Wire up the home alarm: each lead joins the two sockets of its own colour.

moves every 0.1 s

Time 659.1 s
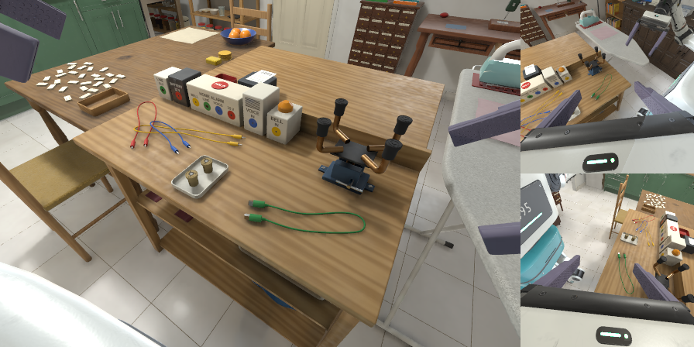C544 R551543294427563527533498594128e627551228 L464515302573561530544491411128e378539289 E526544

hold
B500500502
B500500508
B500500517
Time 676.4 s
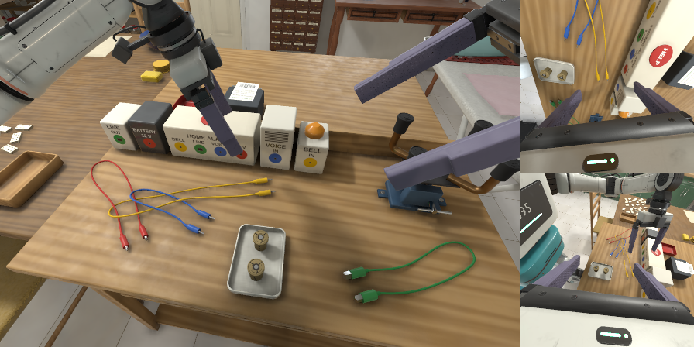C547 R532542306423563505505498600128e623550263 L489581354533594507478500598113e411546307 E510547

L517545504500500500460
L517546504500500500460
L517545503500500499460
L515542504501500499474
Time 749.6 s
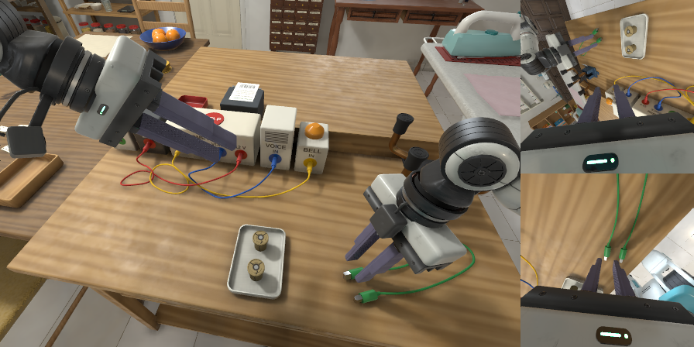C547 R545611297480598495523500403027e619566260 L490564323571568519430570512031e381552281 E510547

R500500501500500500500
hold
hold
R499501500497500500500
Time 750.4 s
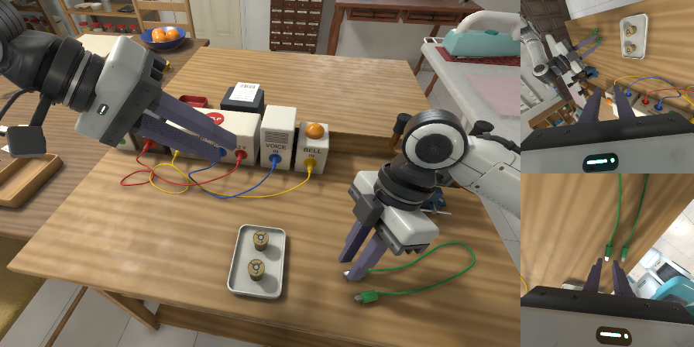C547 R543614298483597480522484404024e613565267 L490564323571568519430570512031e381552281 E510547

R494521497495501499500
R496518496
R498511497
hold
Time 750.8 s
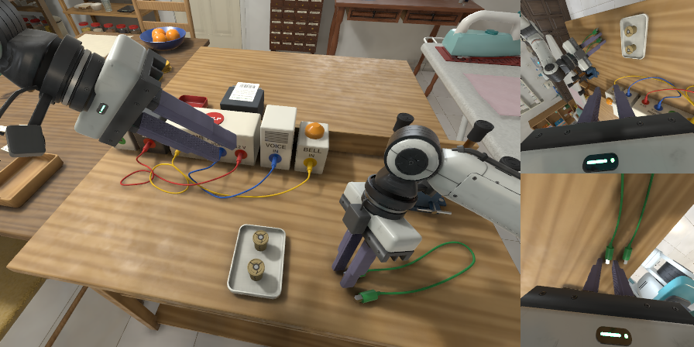C547 R541621297484596476521480404024e611568268 L490564323571567519430570512031e381552282 E510547

hold
R500503499499500500476
hold
hold
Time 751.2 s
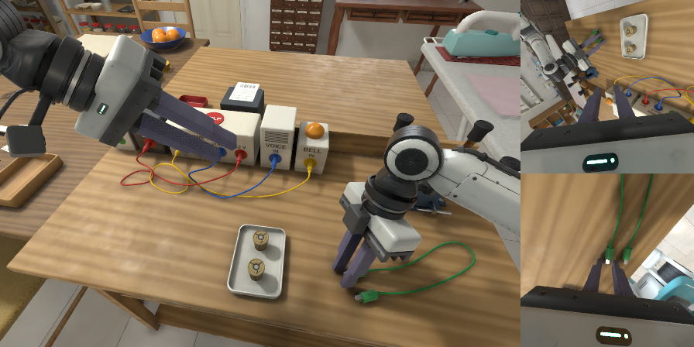C547 R541621297484596476521480404024e611568268 L490564323571567519430570512031e381552281 E510547

hold
hold
R500502499
hold
hold
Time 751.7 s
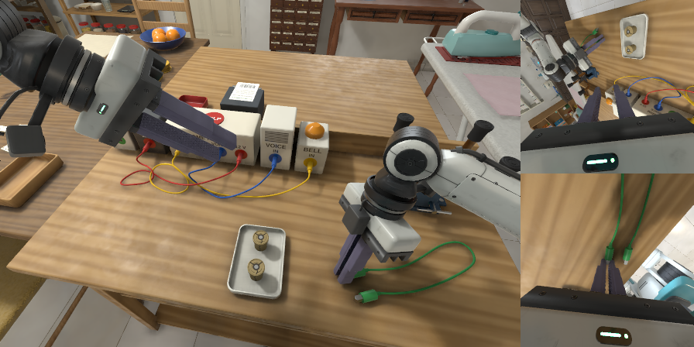C547 R541621297484596476521480404007e611568268 L490564323571568519430570512031e381552281 E510547

R500494499499502500500
R500484499498505500500
R499473500496514499500
R498467500493524499500e508479503
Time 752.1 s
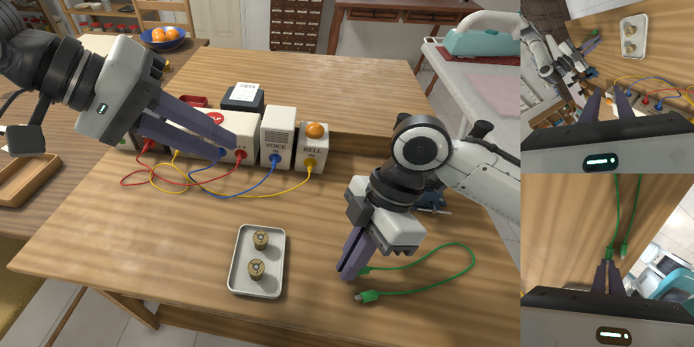C547 R541615296482595475510476403007e612566269 L490564323571568519430570512031e381552281 E510547

R496466502491529500500e509477502
R493468506491530502500e506484501
R489473512491530503500e502493501
R485478518491530503500
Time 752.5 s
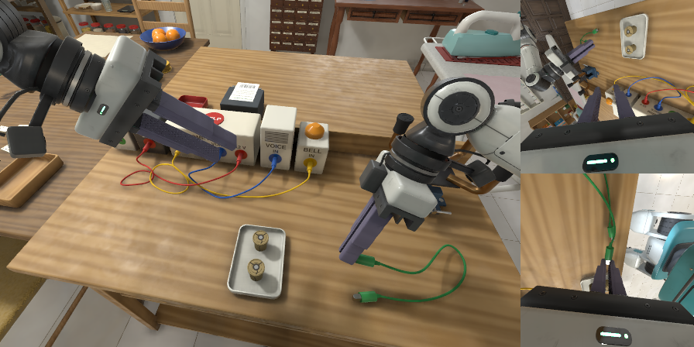C547 R538601299468591474469464412007e614559269 L490564323571568519430570512031e381552281 E510547

R482484523492530504500
R480487526493531505500
R479489527494531507500
R479489529494531507500
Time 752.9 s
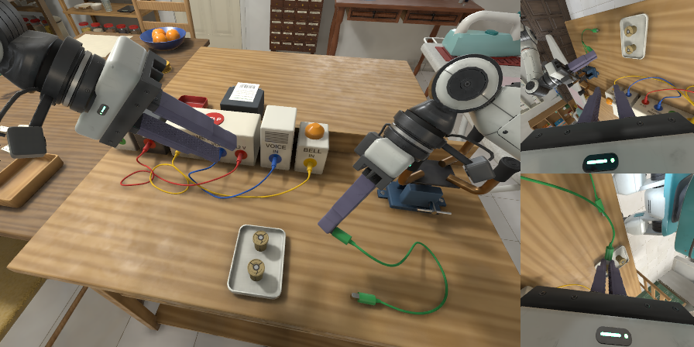C547 R531595309453586480440453436007e613559271 L490564323571568519430570512031e381552281 E510547

R480490530495531507500
R480490531496530508500 L500501500
R480490531497530509500 L506506501
R481490532498531509500 L514513504
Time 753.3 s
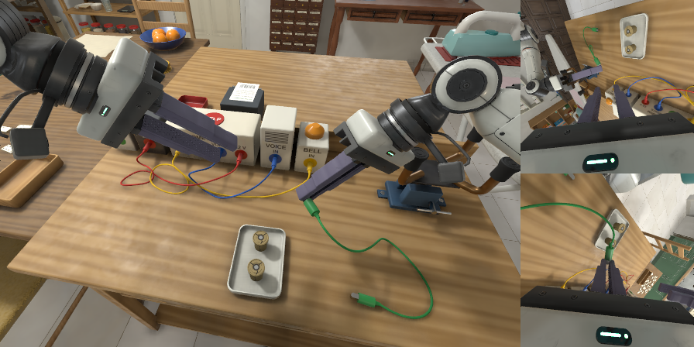C547 R521590324438578502424440477007e612561271 L491565323571568519430570512031e381553282 E510547

R482490532499530509500 L524522507
R483490529500528509500 L530528508
R487493522501522507500 L526525506
R492495514501514504500 L517517505
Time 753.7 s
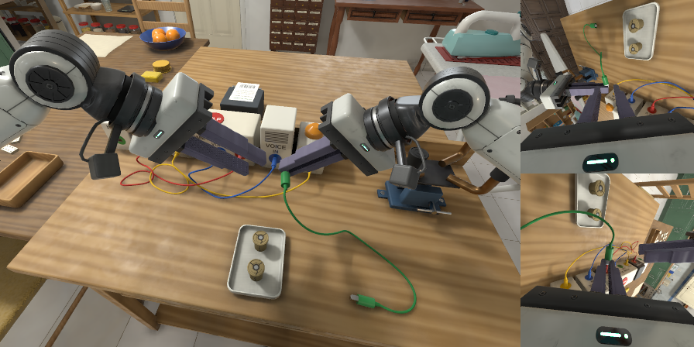C547 R513587336435570528429430508007e611564270 L502576326571568519430570512031e389560288 E510547

R496497507500507502500 L508508503
hold
L500500500
hold
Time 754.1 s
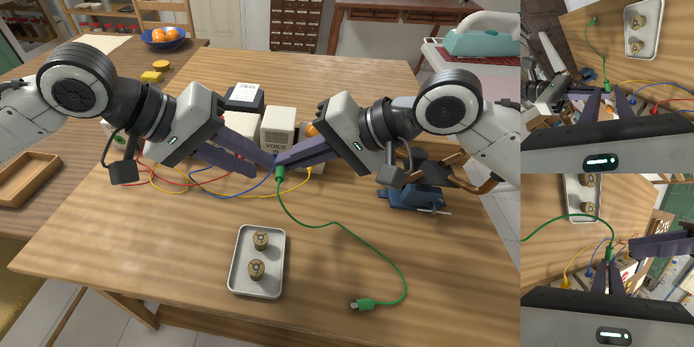C547 R512586338435569532430429512007e611564271 L504578326571567519430570512031e391561289 E510547

hold
L505504501
L510510502
L515515504
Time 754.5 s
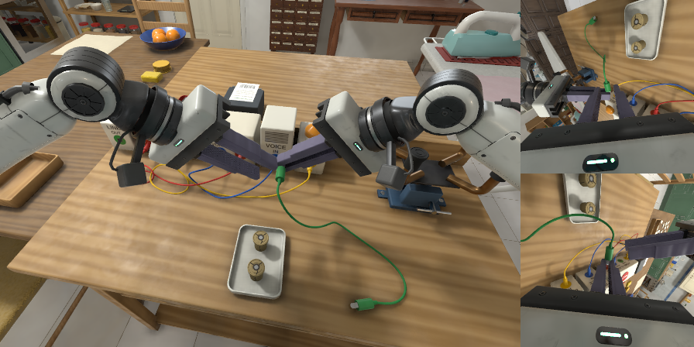C547 R512586337435569532430429512007e611564271 L506580327571568519430570512031e392563290 E510547

L517516505
L515514504
L510510503
L505505501
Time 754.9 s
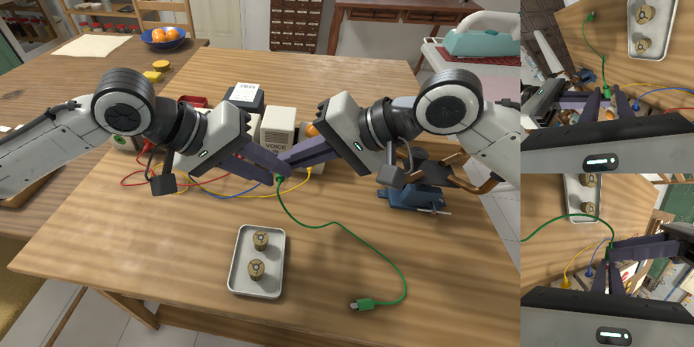C547 R512586337435569532430429512007e611564270 L512586329571568519430570512031e397567293 E510547

hold
hold
L500500500500500500469
hold
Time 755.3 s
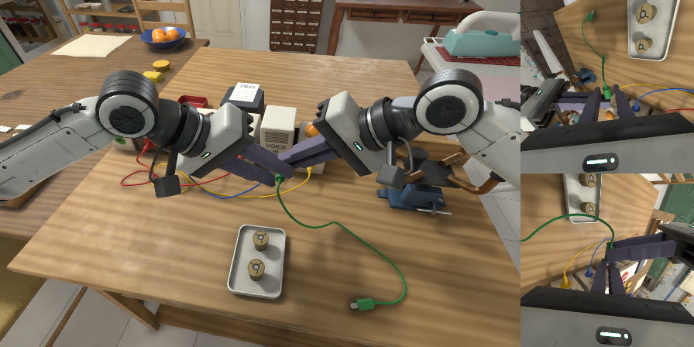C547 R512586337435569532430429512007e611564271 L513586329571567519430570512029e398567293 E510547

hold
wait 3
R500500500500500500515
hold
hold
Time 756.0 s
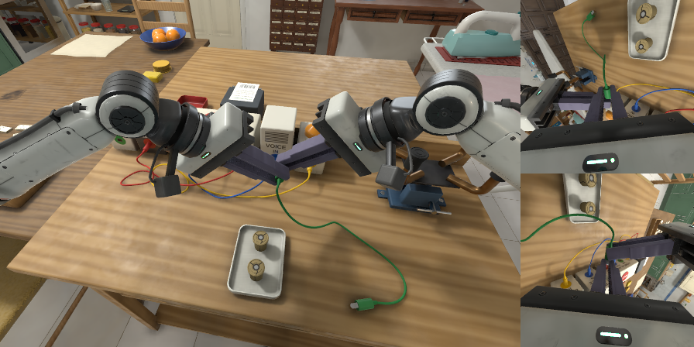C547 R512586338435569532430429512007e611564270 L513586329571567519430571512016e398567293 E510547

hold
hold
hold
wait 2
R505495499
